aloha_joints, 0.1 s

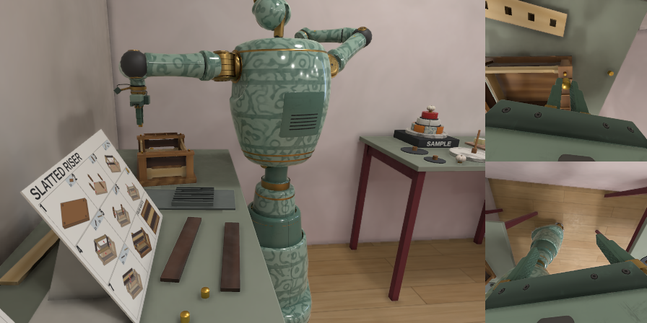R joints 166 63 -147 119 -96 106 -172, 361 -343 372, 0 -1 -100, -1 -100 1, 110. L joints 85 96 -89 111 118 -98 113, 334 504 189, 0 0 -100, 92 -39 0, 16. Torso joints 378. Base. Camera -1150 740 485, 85 -43 -31, -44 -90 4
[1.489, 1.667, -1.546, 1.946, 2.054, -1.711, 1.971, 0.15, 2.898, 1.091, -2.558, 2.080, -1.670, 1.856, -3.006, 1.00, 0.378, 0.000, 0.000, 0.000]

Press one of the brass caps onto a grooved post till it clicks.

[1.488, 1.667, -1.546, 1.944, 2.053, -1.711, 1.970, 0.00, 2.899, 1.092, -2.558, 2.080, -1.671, 1.856, -3.006, 1.00, 0.378, 0.000, 0.000, 0.000]
